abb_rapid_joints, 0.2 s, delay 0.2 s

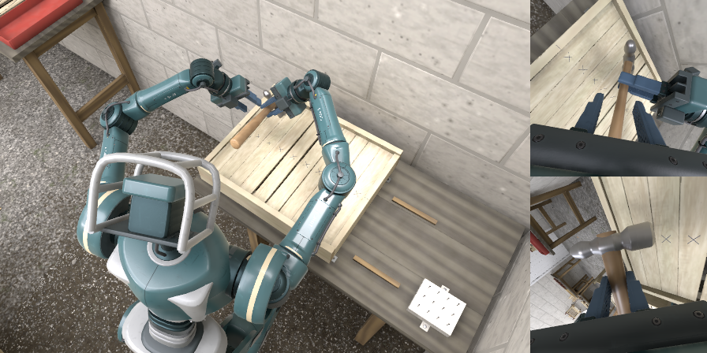R joints 95 15 -82 48 -51 82 48, 584 1 268, -13 69 -71, -29 -71 -64, 23. L joints 93 29 -64 91 -94 82 84, 542 37 322, 35 -45 -82, 26 -79 55, 45. Torso joints 259. Base. Camera -187 -363 1287, 46 23 -86, 38 -92 -5
T_ROB_R: MoveAbsJ [95.2,14.9,-82.2,48.2,-51.3,81.8,48.4], vmax, fine, tool0;
T_ROB_R: g_MoveTo 23.1;
T_ROB_L: MoveAbsJ [92.7,28.5,-64.3,90.7,-93.6,82.3,83.6], vmax, fine, tool0;
T_ROB_L: g_MoveTo 44.7;
Set_torso [258.9];
Set_base [0.0,0.0,0.0];

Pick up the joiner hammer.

T_ROB_R: MoveAbsJ [95.3,14.8,-82.1,48.1,-51.2,81.9,48.4], vmax, fine, tool0;
T_ROB_R: g_MoveTo 0.8;
T_ROB_L: MoveAbsJ [92.7,28.7,-64.3,90.8,-93.7,82.3,83.6], vmax, fine, tool0;
Set_base [-12.8,5.3,-11.2];
